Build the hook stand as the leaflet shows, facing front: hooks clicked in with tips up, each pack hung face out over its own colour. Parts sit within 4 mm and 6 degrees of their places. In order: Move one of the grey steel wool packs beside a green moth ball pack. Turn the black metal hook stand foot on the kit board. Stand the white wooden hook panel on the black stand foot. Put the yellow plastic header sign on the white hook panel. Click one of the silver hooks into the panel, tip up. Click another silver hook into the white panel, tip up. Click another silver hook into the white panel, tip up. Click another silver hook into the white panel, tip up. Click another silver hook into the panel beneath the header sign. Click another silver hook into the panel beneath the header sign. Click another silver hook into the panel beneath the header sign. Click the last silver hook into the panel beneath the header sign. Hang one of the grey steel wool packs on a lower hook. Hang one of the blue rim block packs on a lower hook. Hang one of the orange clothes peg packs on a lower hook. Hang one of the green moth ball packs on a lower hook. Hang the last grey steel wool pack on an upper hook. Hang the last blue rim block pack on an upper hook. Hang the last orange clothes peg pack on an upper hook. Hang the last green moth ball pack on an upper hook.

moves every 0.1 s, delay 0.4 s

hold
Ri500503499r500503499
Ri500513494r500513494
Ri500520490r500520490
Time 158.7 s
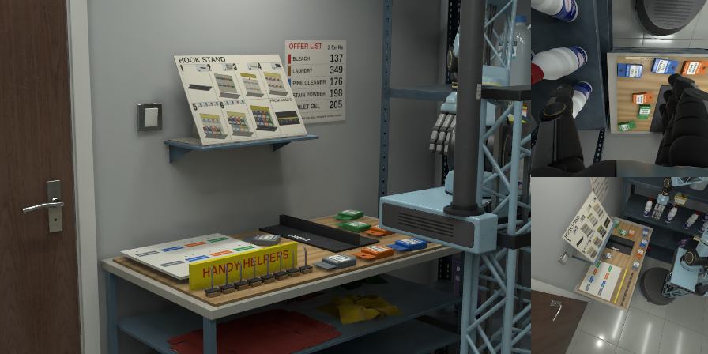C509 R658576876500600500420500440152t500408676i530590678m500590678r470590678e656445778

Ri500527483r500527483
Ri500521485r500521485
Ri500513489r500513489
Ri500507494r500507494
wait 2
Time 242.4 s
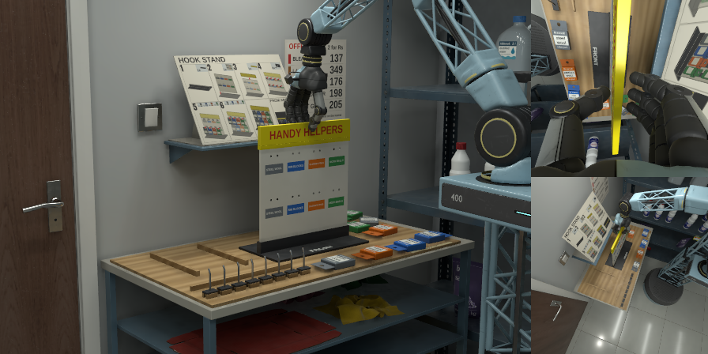C509 R533553856492599510439488579031t500471676i530525678m500525678r470525678e597445757

hold
hold
Ri500501500r500501500
Rt500491503i500514503m500509503r500514503
Rt500470507i500540506m500530506r500539505
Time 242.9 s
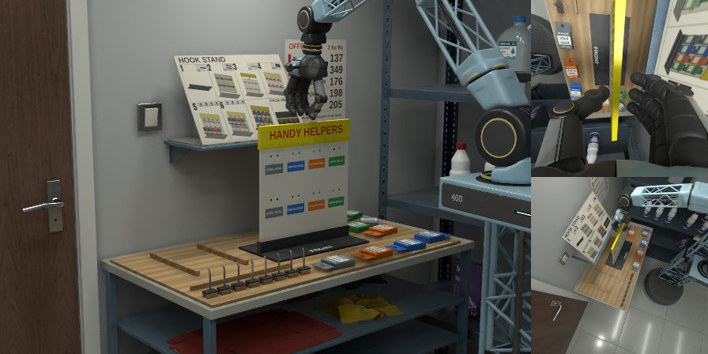C509 R533546856492599510439488579032t500471676i530526678m500526678r470526678e598444755

Rt500451504i500570495m500550503r500570495
Rt500447497i500572482m500552497r500572483
Rm500535494r500549481
Rt500479493
Ri500514490r500515488
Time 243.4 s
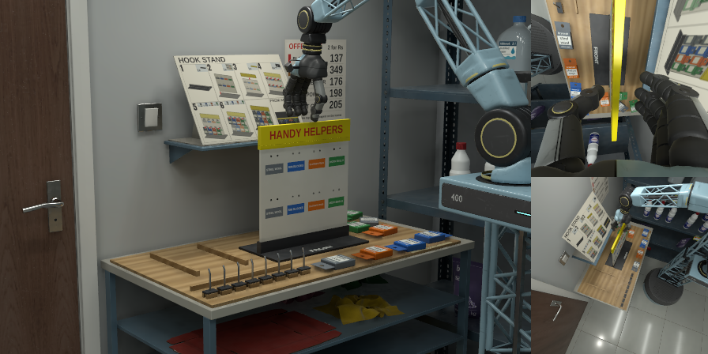C509 R533546856492599510439488579069t500454682i530554684m500546683r470553684e598444755

Ri500511492r500512491
R501500498t500499499i500509493m500499499
R504498490500500501500t500504500m500495500
R508496480501500502500t500508500m500492500
R511495471504501505500t500510500m500491500
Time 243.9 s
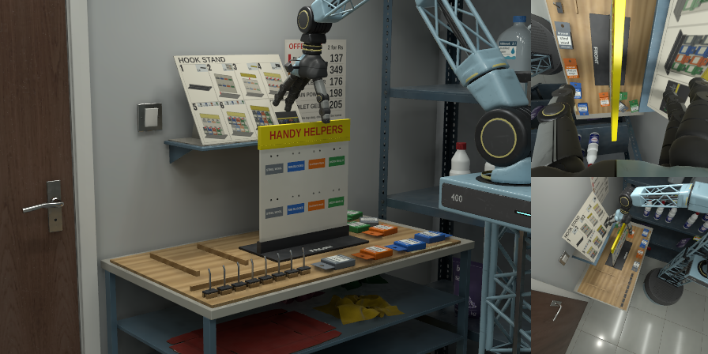C509 R533546856492599510439488579152t500409677i530618662m500590679r470618662e598444755

R511498467507502508500t500510499m500490499
R510504463508503510500t500509499m500490499
R510510460508504511500t500507500m500490500
R509517457506505510500t500506500m500490500
R507522455505504509500t500506500m500489500
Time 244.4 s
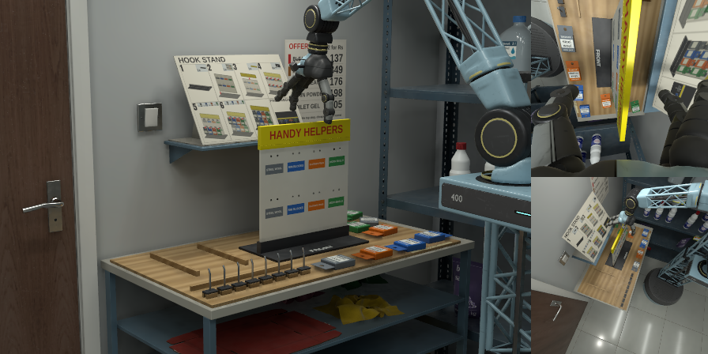C509 R536545848488598513441482578138t500418676i530624657m500579679r470625657e602439749

R503529456504504508500t500507500m500489500
R502534458503503506500t500508500m500489500
R500537460502502504500t500508500m500489500
R498539463502501503500t500509500m500489500
R496541466500501501500t500509500m500489500
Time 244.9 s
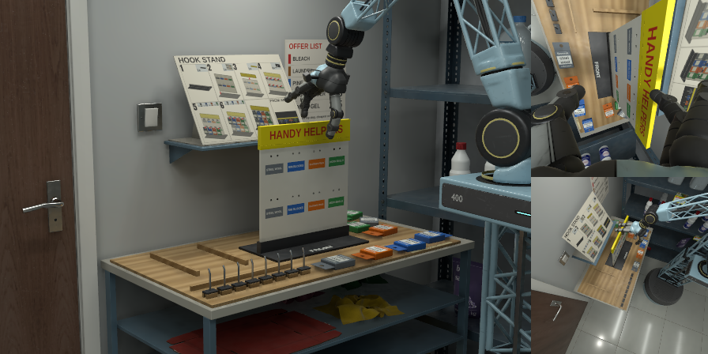C509 R540552827473592527451463579111t500428676i530624657m500563678r470625657e616428730

R495543468498500498500t500509500m500489500
R493544470495498496500t500509500m500488500
R493545471494497494500t500509500m500488500
R493545473493498494500t500509500m500488500
R491546474494498493500t500510500m500488500
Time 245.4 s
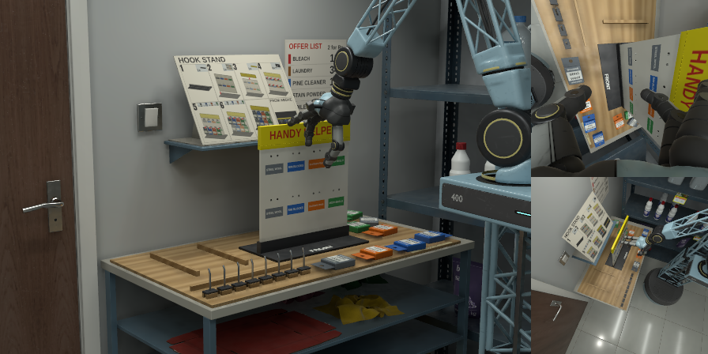C509 R540569810468590531456457579086t500439676i530624657m500548678r470625657e616427726

R491547476494498493500t500511500m500489500
R490548477494497493500t500511500m500495500
R490548478495496493500t500512500m500495500
R489547479496495494500t500512499
R489546481496495494500t500512499
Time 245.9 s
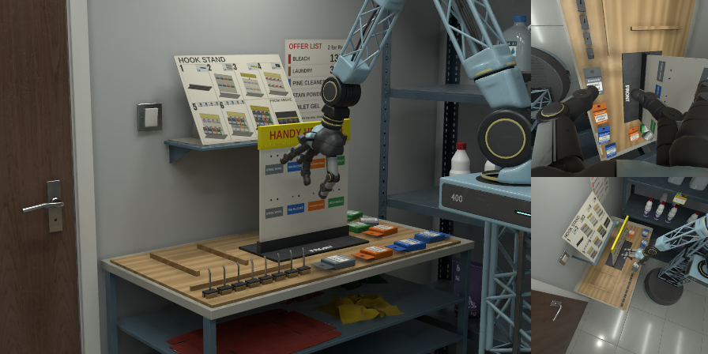C509 R536594794477595521449470581052t500453676i530624657m500528678r470625657e601433732

R490543483496496494500
R492536487498497495500t500503499i500498501m500493498r500498501
R494528490499497496500t500501500i500500499m500499500r500500499
R497516495t500503500i500501499m500501500r500501499
R499506499t500504501
